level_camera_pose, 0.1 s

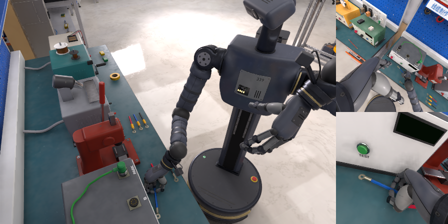R -59 897 453, 0 94 -33, -99 -5 -16, 0, tips 18 35 106, 19 54 108, 6 43 69, -10 41 62, -22 40 56. L 211 415 396, -56 66 50, 29 -41 86, 96, tips 15 12 123, 21 -106 124, 4 -106 125, -13 -107 122, -28 -104 102. Camera 893, 0 68 73, 100 0 0
R485724363500594467401495484000t500500500i500500500m500500500r500500500l500500500 L553604349444566550529459586096t500500500i500500500m500500500r500500500l500500500

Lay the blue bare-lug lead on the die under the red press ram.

R487723364500594467401495484000t500503499i501496498l500499500
